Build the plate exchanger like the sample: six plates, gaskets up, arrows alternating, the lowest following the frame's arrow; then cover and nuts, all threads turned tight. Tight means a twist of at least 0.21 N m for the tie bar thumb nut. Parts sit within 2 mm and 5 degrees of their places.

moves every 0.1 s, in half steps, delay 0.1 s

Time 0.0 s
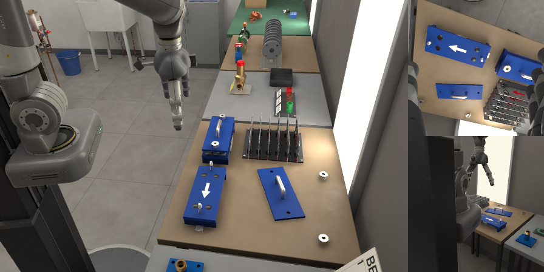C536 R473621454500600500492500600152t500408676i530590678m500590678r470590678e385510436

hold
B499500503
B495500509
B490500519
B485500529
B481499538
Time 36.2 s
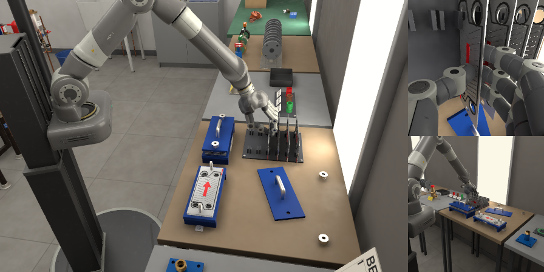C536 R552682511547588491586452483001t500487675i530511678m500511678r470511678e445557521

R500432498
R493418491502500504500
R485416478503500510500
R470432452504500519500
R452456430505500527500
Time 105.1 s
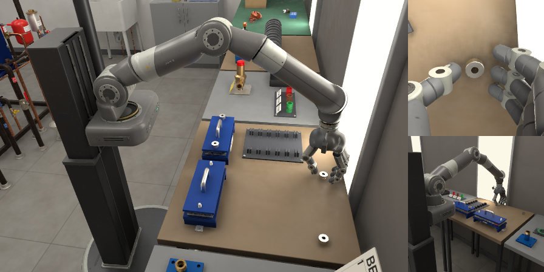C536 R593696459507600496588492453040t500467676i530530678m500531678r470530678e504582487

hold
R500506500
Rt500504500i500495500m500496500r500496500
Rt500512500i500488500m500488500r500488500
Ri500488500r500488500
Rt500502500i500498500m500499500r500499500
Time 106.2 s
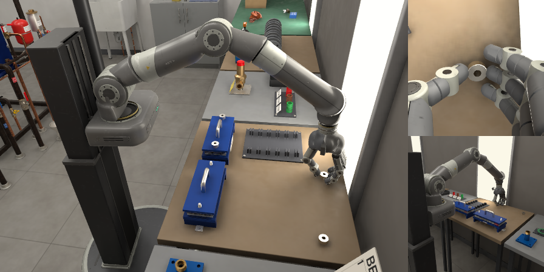C536 R593697459507600496588491453023t500478674i530517677m500524678r470518676e504583487

Rr500498500
Rt500508498
Rm500487496r500499500
R500496500t500509497i500499500
R496488500500498502500
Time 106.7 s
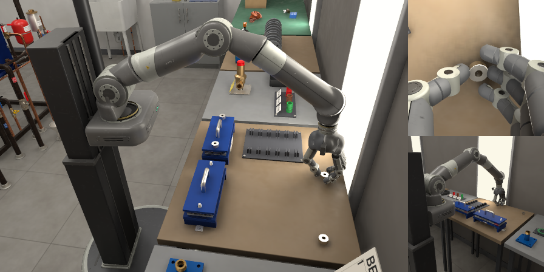C536 R593697459508600496588491453022t500480674i530513675m500525678r470515675e504582488

R484476500500488502500
R468466502500476502500
R441460503500458504500
R419460504502440504500
R399462504501424506500
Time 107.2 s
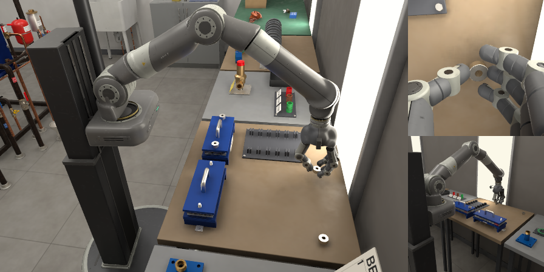C536 R583689460506600497597493477022t500480674i530513675m500525678r470515675e498573487

R384466506501414506500
R378468507501412506500
R378468507501410506500m500486496r500499500
R378468505503410504500
R380468506505410505500
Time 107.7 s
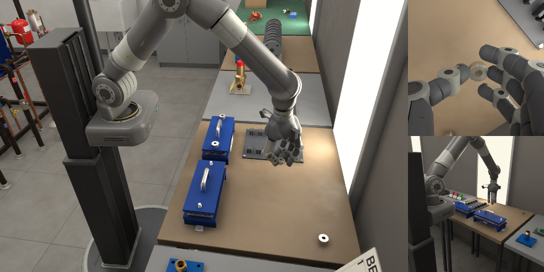C536 R548679462503600502577496563022t500480674i530513675m500525678r470514675e472546478

R380468506505412505500
R384468506506414503500
R388470507506416501500
R393472505506420501500
R401478504506426501500
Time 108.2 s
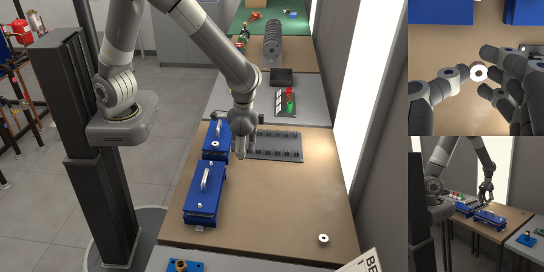C536 R519671464499600507514493599022t500480674i530513675m500525678r470514675e452535476

R407486505506430501500
R425498505506444501500
R449508504506462501500
R474514501504478500500
R490516499
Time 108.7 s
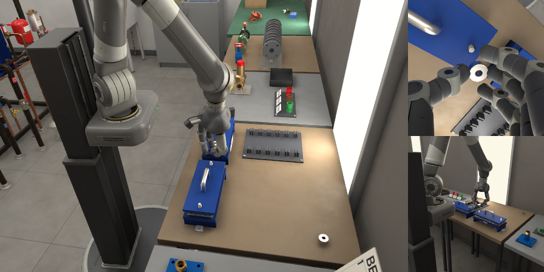C536 R498670465496599510463489592022t500480674i530513675m500525678r470514675e437530481

R498510500t500508497m500485495
hold
hold
R500500500
R498502498
R497504494
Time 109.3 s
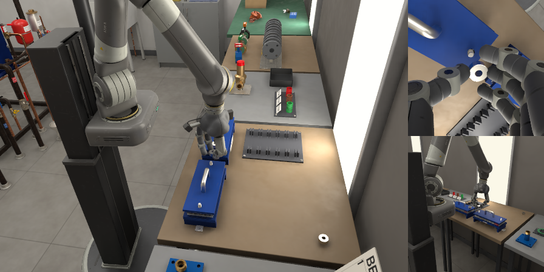C536 R498672465496599511461488591022t500480674i530513675m500525678r470514675e438530480

R493508491
R491512489
R493514489
R493514491
R495514493
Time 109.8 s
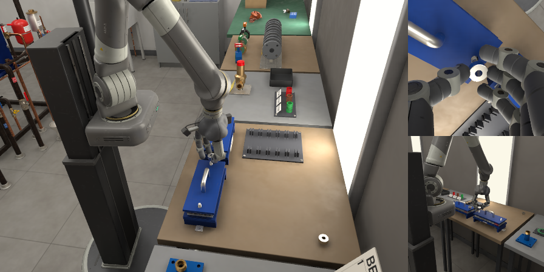C536 R496675462496599511461488591022t500480674i530513675m500525678r470514675e440531477

R498512498
R500510500
R500508500
R500506500
hold
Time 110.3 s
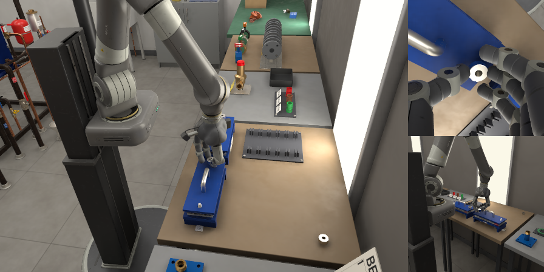C536 R496678462496599511461488591022t500480674i530513675m500525678r470514675e441532475

hold
R500502500496538503500t500514495i500496499m500481494r500497499
R498502502491578505500t500516494i500495498m500480493r500495499
R498502502491590505500t500517494
R498502502491590505500i500497499m500479493r500497499
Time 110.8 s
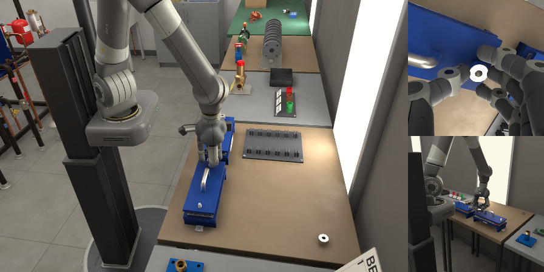C536 R495678462497600508498492600021t500480674i530509674m500525678r470510675e441531477

R498502504491590505500
R500502504492590503500
R500502504492590501500
R500502504494588501500t500515495i500501501m500480494r500500501
R502502504494588501500t500514495r500501501
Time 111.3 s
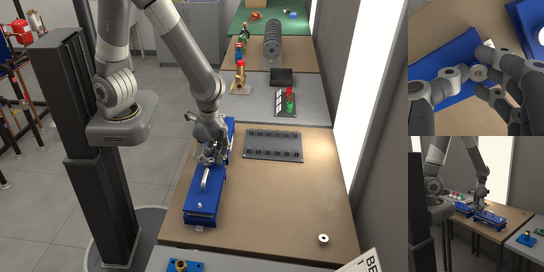C536 R495678462499600503574499567021t500480675i530507674m500524678r470509674e441530483

R502502504494588499500m500481494
R502504502494590499500t500513495i500501501m500483495r500501501
R502504502498596500500t500512496i500502501m500485496r500502501
R502504502500600500500t500507498i500501500m500491498r500501500
R502504502500600500500t500501500i500499500m500498500r500499500
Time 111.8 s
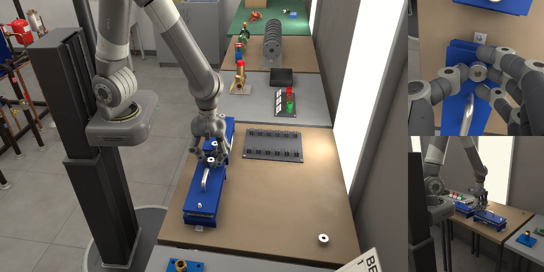C536 R495678463500600500599500485022t500479676i530509675m500524678r470510675e441530487

R502502500500594500500t500499500i500500499m500501500r500500499
R504502498500558500500t500498500i500502500m500502500r500502500
R504500497500512500500t500497500i500504500m500503500r500504500
R504498498500460500500t500495499i500510501m500506500r500510501
R502498500500420500500t500495499i500513502m500504500r500512502
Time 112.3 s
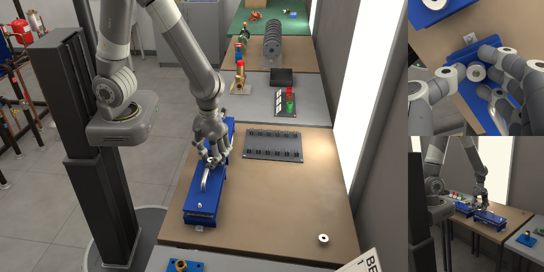C536 R495678463500600500581500442029t500474676i530511675m500527678r470513675e442530488

R500498500500404500500t500495499i500512502m500501500r500511502
R500498500500400500500t500498500i500508502m500497500r500507502
R500496500500400500500i500505501r500504501
R500494500500400502500t500501500i500503501
R500492500500400502500
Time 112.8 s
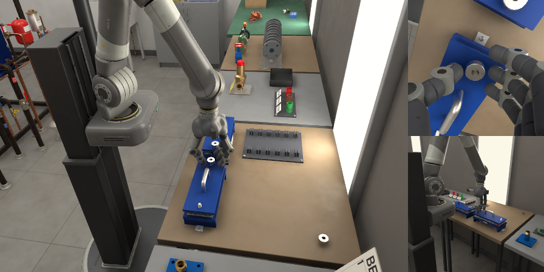C536 R495678463500600500595500531034t500470676i530526677m500527678r470525678e441530486

R500494500500400500500r500501500
R500496502500400500500
R498498502500400500500
R498498500500402500500
R500500500500402502500
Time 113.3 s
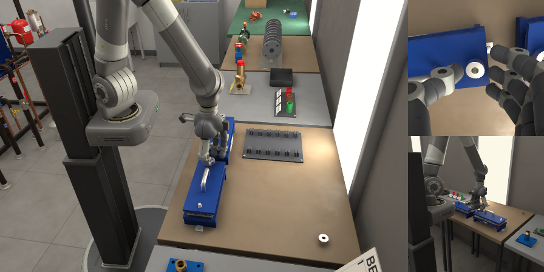C536 R495676463500600500529500596033t500471676i530527678m500527678r470527678e438529485

R500502500500400502500
R500504500502400500500t500504500i500496500m500495500r500496500
R498508500502398500500
R498512498500404500500t500504500i500496500m500495500r500496500
R502510496500442500500t500501500i500501500m500499500r500500501
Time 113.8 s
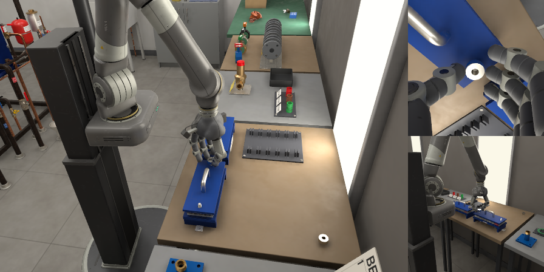C536 R495678463499600500437500578026t500473676i530523678m500523678r470523678e438530482

R504506497500488500500t500506498i500498499m500497498r500498499
R502502498498540500500t500514495i500493498m500492497r500494498
R500500498498582500500t500521491i500489496m500487495r500489496
R500500498500598498500i500491497m500486496
R498500500500600498500i500494498m500484495r500494498
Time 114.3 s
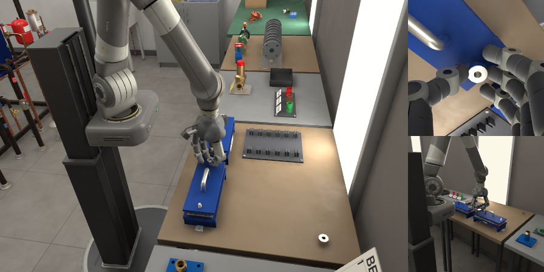C536 R495679462499600500458500591022t500479674i530515675m500525678r470515675e440530482

R498500502500600500500t500516494i500497500m500483495
R500500502500600500500t500514495r500499500
R500498502500600500500t500513496i500500501m500484496r500500501
R500498504498600500500t500511496i500502501r500502501
R500500504498600500500t500509497i500503501m500488497r500503501
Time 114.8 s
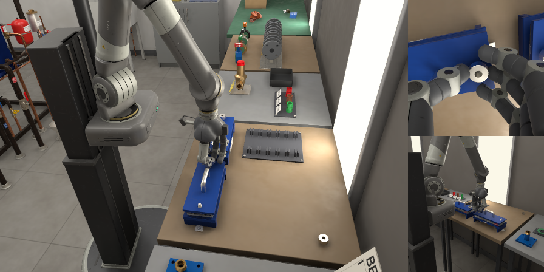C536 R495679462500600500551500586022t500480674i530512675m500525678r470512675e441530484

R500500502500600500500t500507497i500504501m500490497r500504501
R500500502500600500500t500505498i500504501r500504501
R500500502500600500500t500504499m500491498
R502500502500600500500t500505498m500490497r500502501
R502500502500600500500t500508497i500500501m500489497r500500501
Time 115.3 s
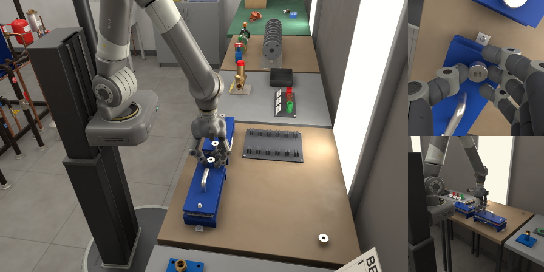C536 R495679463500600500600500506023t500478675i530516676m500524678r470517676e442530487

R500500502498598500500r500499500
R500500502498594500500t500507498i500499500m500491498
R502498500500562500500t500503499i500500499m500497499r500500499
R504496497500516500500t500499500i500501499m500501500r500501500
R504498497500464500500t500498500i500503500m500502500r500503501
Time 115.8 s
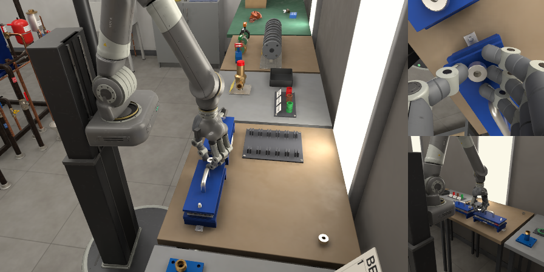C536 R495679463499600500578500437025t500476675i530516676m500524679r470517676e443530489

R504498498500422500500t500497500i500504501m500503500r500505501
R502498498500402500500t500498499i500504500m500503499r500505500
R500498500500398500500i500503500m500502500
R500496500500398500500t500499500
R500494502502400500500t500499500
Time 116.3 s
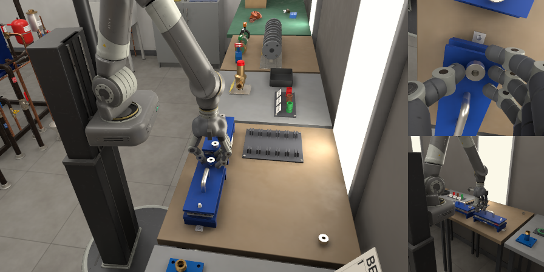C536 R495678463500600499600500510031t500473675i530521676m500527678r470522676e442530488

R500492502500400502500
R500494500500400502500i500503501r500502501
R500496500500402500500i500504501r500503501
R500498500500402500500i500504501r500504501
R498498500500400500500t500499501i500503501r500503501
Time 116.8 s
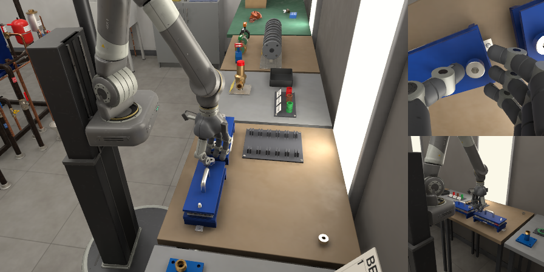C536 R495677463500600499548501587033t500472675i530524677m500528679r470524677e439529486

R498500500500400500500
R498502500500402502500i500502501
R500504500500400502500t500504500i500496500m500494499r500496500
R500508500500398500500t500505500
R500510500500402500500t500505500i500495500m500494499r500496500
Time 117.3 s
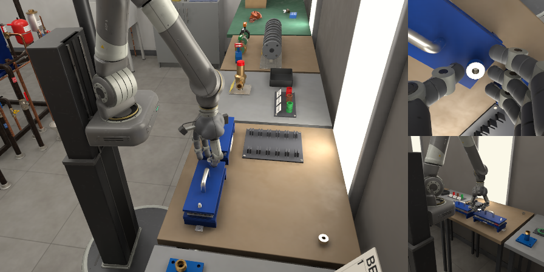C536 R495677463500600499455500589029t500473676i530524678m500525678r470525678e439529484

R500510498500436500500t500502500i500499500m500499500r500499500
R502506496500482500500t500509497i500496499m500496499r500496499
R502504496500536500500t500517493i500492497m500491497r500492497
R500502498500580500500t500518492i500492497m500489496r500491497
R500500500500598500500t500515494i500493498m500486496r500493498
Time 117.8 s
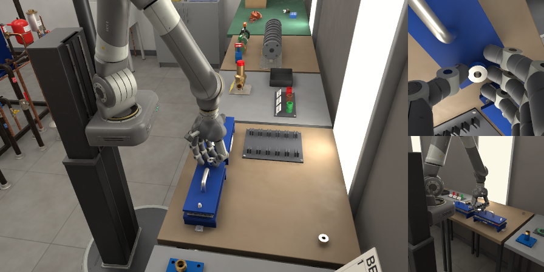C536 R496679462500600499440500580022t500479674i530517676m500524678r470517676e440530482

R498500502500600500500t500512496i500497500r500497500
R498500502500600498500t500510496i500499500m500486496r500500501
R498500502500600498500t500509497i500502501m500489498r500502501
R500500502500600500500t500507498i500503501m500491498r500503501
R500500502500600500500t500506499i500503501r500503501
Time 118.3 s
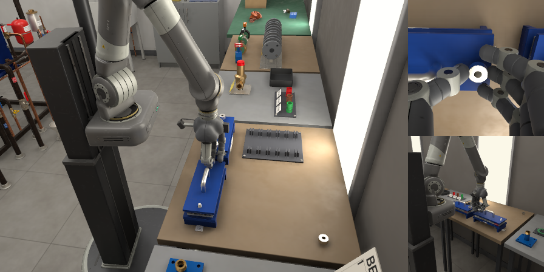C536 R495679462500600500532500595022t500479675i530513676m500524678r470514676e441530484

R500500502498600500500t500504499i500503501m500492498r500503501
R500500502498600500500t500503499i500503501m500493498r500503501
R500502502500600500500t500503499i500503501m500494499
R500502500500600500500t500502499m500494498r500502500
R500500500500598500500t500503499m500493498
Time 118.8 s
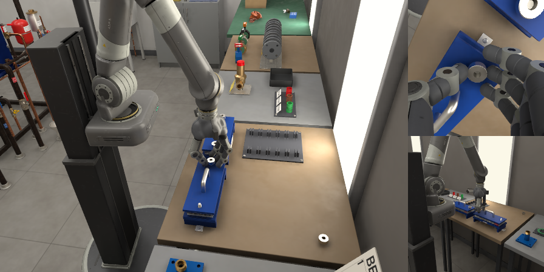C536 R495679463500600500596500527023t500478675i530518677m500524678r470518677e442530487

R500500502500598500500t500504499i500499500m500492498r500499500
R500502502500600500500t500506498m500491498
R500502502500598500500m500492498
R502498500500566500500t500502499m500497499
R504498497500524500500t500499500i500501500m500501500r500502500
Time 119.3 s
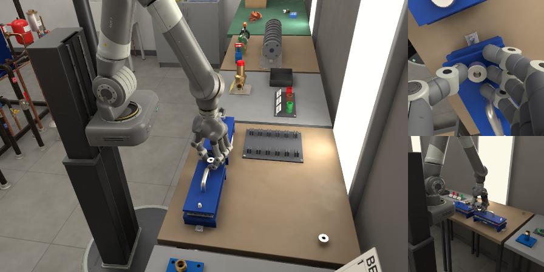C536 R495679463500600500580500440023t500477675i530517677m500523678r470518677e443530490

R504498497t500498500i500503500m500502500r500503500
Rt500497500i500505500m500504500r500505500
Rt500497500i500505500m500504500r500505500
Rm500502500
R500500500500498500500t500498500i500502500
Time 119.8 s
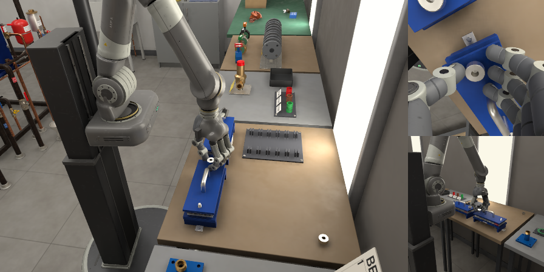C536 R495679463500600500577500436032t500473676i530522677m500527678r470523677e443530490

R500500500500466500500t500499500
R500500500500424500500i500503501r500502501
R500498500500404500500i500503501
R500498502500400500500i500503501r500502501
R498498502500400500500r500502500
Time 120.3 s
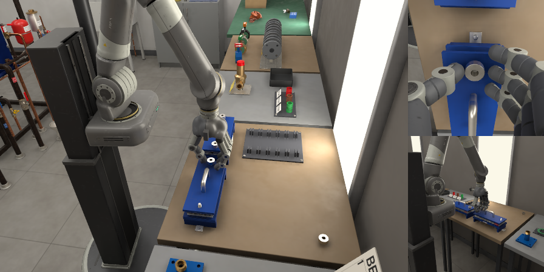C536 R496678463500600500599500489033t500472676i530525678m500527678r470525678e443530489

R498494500500400500500t500499500
R500492500500400502500i500501500
R500492500500402502500
R500494500500400500500
R500496500502400500500
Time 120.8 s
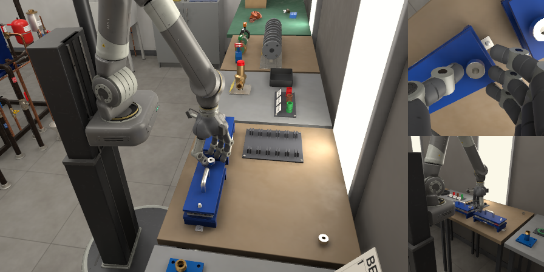C536 R495677463500600499566501575034t500471676i530527678m500527678r470527678e440529487

R500500500500400500500
R500502500500400500500
R498502502500402502500
R498502500500400500500t500504500i500495500m500495500r500496500
R500506500500398500500t500505500m500494500
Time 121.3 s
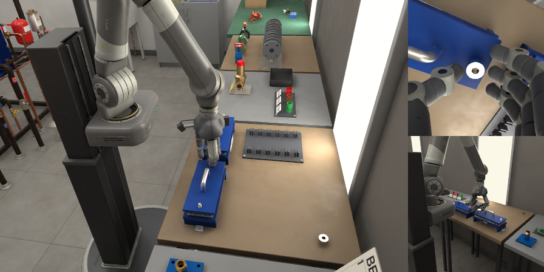C536 R495677463500600500475500597033t500471676i530527678m500527678r470527678e439529485

R500512498500400500500t500505500i500495500m500494500r500496500
R500512498500434500500t500502499i500499499m500498499r500499500
R502506496t500508497i500496498m500495498r500497499
R502502496500530500500t500516494i500492498m500491497r500493498
R500502498500576500500t500520492i500490497m500487496r500490497
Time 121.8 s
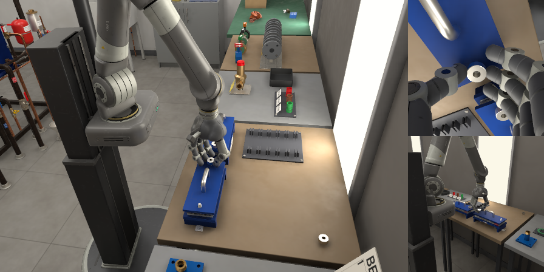C536 R495679463500600500428500569023t500477675i530520677m500523678r470522677e440530482

R500500500500596500500t500517493m500486495
R498500500500600500500t500515494m500484495r500495498
R498500502500600500500t500512496i500499500m500487496r500499500
R498500502498600500500t500509497i500501501m500488497r500501501
R498500502498600500500t500507498i500503502m500489498r500503502
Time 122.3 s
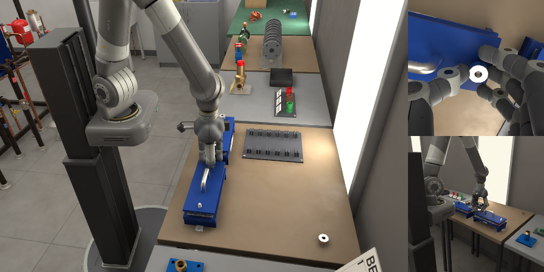C536 R495679462500600500511500599022t500480674i530512675m500525678r470513675e441530484

R500500502500600500500t500505498m500490497r500503501
R500500502500600500500t500504499i500503501m500491498r500503501
R500500502498600500500t500503499i500503501m500492498r500503501
R500500502498600500500t500502500i500503501m500493498r500503501
R500502500500600500500i500503501
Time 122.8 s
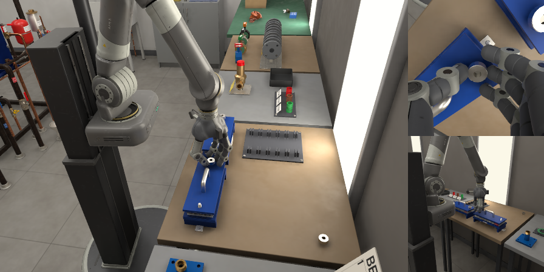C536 R495679463500600499588501547023t500478675i530516677m500524679r470517677e442530487

R500502500500600500500t500502499m500493498
R500502502500600500500r500501500
R500502502500600498500r500501500
R500500500500598500500t500503499
R500498500500568500500t500502500m500497499
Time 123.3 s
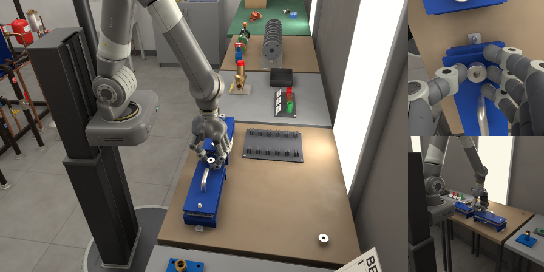C536 R495679463500600500589500454023t500477675i530518677m500523678r470519677e443530490

R502498498500526500500t500499500m500501500
R502498496500474500500t500498500i500502500m500502500r500501500
R502498498500428500500t500497500i500504500m500503500r500503500
R502498500500406500500t500497500i500505500m500504500r500505500
R502498500500400500500t500497500r500504500
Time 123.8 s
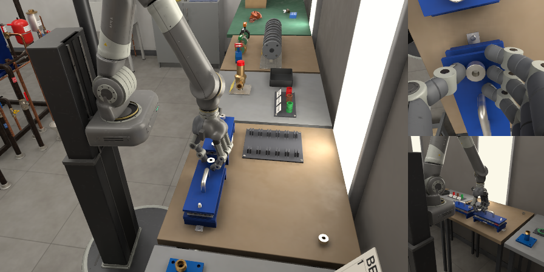C536 R495679463500600500595500468029t500473676i530520677m500526678r470521677e443530490

R502498500500400500500
R500494500500400500500t500499500i500504501m500500499r500502501
R498492502500400500500m500499500r500502501
R498492502500400500500r500502501
R500494500500400500500r500502500
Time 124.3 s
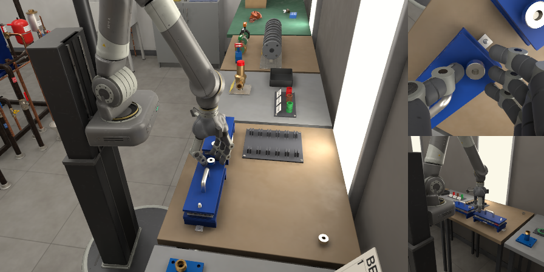C536 R495677463500600500580500560033t500471676i530526678m500527678r470525678e441530488

R500498500500400500500i500501500
R500500500500402502500
R500500500500400502500
R500500500500400500500
R498502500500402500500t500503500i500496500m500496500r500497500
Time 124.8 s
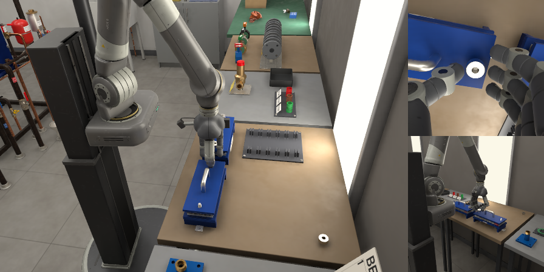C536 R495677463500600500496500600033t500471676i530527678m500527678r470527678e440529486

R498506500500402500500t500505500i500494500m500494500r500495500
R500512500500400500500t500505500m500494500
R500512498500426500500t500501500i500499500m500499500r500499500
R502508496500470500500t500506497i500497498m500496498r500498499
R502504496500520500500t500513495i500494498m500492497r500495498
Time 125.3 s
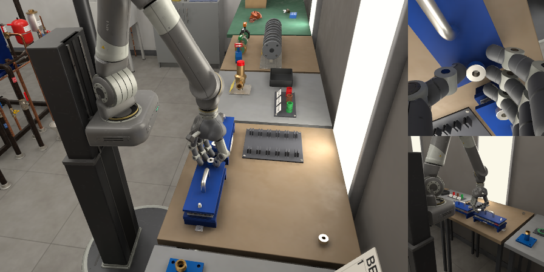C536 R495679463500600500425500566026t500475676i530522678m500523679r470523678e440530483

R502500498500568500500t500516494i500492497m500490496r500493497
R500500498500594500500t500516494i500493498m500487496r500493498
R498500500500600500500t500514495r500496499
R498500502500600500500m500485496r500497500
R498500502500600500500t500511496r500499500
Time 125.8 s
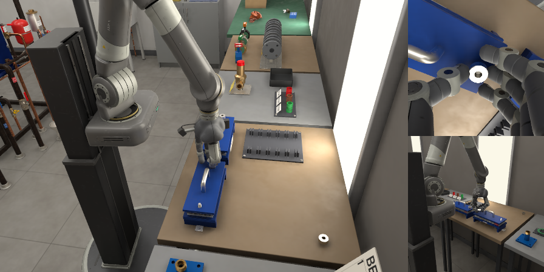C536 R495679462499600500488500599022t500479674i530513675m500525678r470515675e442530484

R500500502498600500500t500509497i500501501m500489497r500501501
R500500502498600500500t500507498i500502501r500502501
R500500502500600500500t500506498i500503501m500490497r500503501
R500500502500600500500t500505499m500491498r500503501
R500500502498600500500t500504499i500502501m500492498
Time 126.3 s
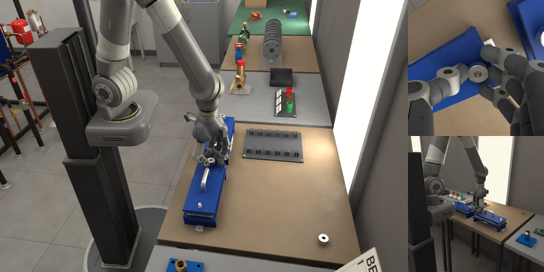C536 R495679462499600500575500566023t500478675i530515676m500524678r470516676e442530487

R500500502498600500500i500502501m500491498r500502501
R500500502500600500500t500504499
R500502500500600498500t500503499i500502500m500493498r500502500
R500502500500600500500
R500500502500598500500t500502499m500494498
